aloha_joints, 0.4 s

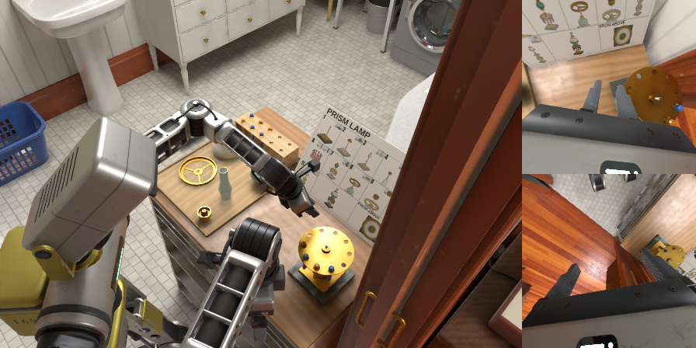R joints 133 30 -102 95 -52 97 -117, 389 -110 398, 0 0 -100, 0 100 0, 110. L joints 88 52 -90 103 -121 75 68, 555 255 189, 52 11 -85, 22 -98 0, 28. Torso joints 444. Base. Camera 378 -453 1151, 3 66 -75, 100 -5 0
[1.543, 0.902, -1.574, 1.793, -2.107, 1.311, 1.186, 0.25, 2.326, 0.532, -1.784, 1.664, -0.913, 1.700, -2.035, 1.00, 0.444, 0.000, 0.000, 0.000]

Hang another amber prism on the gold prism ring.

[1.496, 1.204, -1.584, 1.796, -2.067, 1.149, 0.975, 0.25, 2.325, 0.533, -1.784, 1.667, -0.915, 1.698, -2.034, 1.00, 0.446, 0.000, 0.000, 0.000]
